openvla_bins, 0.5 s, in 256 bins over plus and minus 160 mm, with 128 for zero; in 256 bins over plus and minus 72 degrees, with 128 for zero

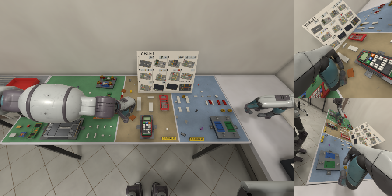R 578 88 599, 0 60 80, -90 -34 25, 12, tips 24 35 133, 26 80 135, 9 54 93. L -108 93 692, -2 60 80, -44 72 -54, 0, tips 24 -41 134, 27 -69 136, 9 -54 81. Base. Head 0 53. Camera 666, 0 -61 -80

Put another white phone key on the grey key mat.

128 128 128 128 128 128 25 128 128 128 128 128 128 128 128 128 196 170 97 128 176 191 1 128 128 128 128 128 128 128 128 128 128 128 128 128 128
